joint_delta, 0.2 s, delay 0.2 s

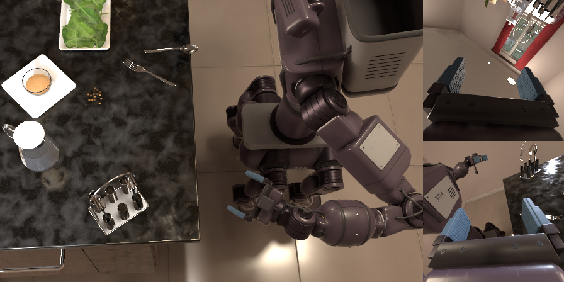R joints 24 42 21 127 -52 79 -26, 448 -244 1160, -3 100 -7, 98 1 -21, 94. L joints -43 46 59 137 -38 39 -45, 339 455 1143, 84 -54 -7, 51 82 -27, 94. Torso joints 202. Camera 527 898 2514, -8 -40 -91, -100 6 6

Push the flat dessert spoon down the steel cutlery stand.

R500500500500500500500500 L515511476505487479494492
